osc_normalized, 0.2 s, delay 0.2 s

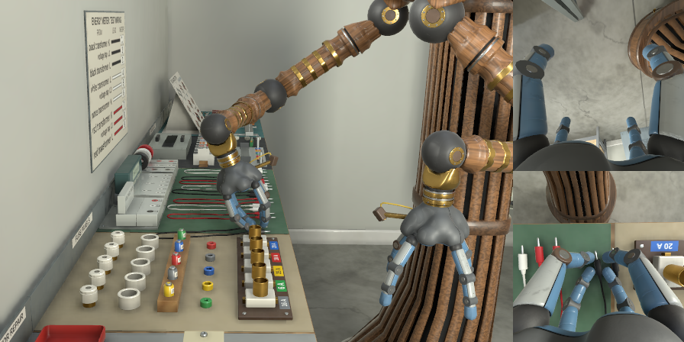R 493 143 24, -41 0 -91, 65 71 -29, 28, tips 0 -24 179, 24 0 179, 1 24 178, -23 -1 179. L 158 598 51, 0 0 -100, 45 -89 0, 195, tips 0 110 179, 110 0 179, 0 -110 179, -110 0 179. Base. Camera 550 1700 576, -3 -97 -25, -100 3 3

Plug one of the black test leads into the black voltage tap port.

[0.003, 0.003, -0.007, 0.000, 0.000, 0.000, 0.83, 0.000, 0.019, 0.000, -0.024, 0.000, -0.006, 0.003, 0.013, -0.001, -0.020, 0.004, -0.001, 0.000, 0.000, 0.000, 0.000, 0.000, 0.000, -1.00, 0.000, 0.000, 0.000, 0.000, 0.000, 0.000, 0.000, 0.000, 0.000, 0.000, 0.000, 0.000, 0.000, 0.000, 0.000]
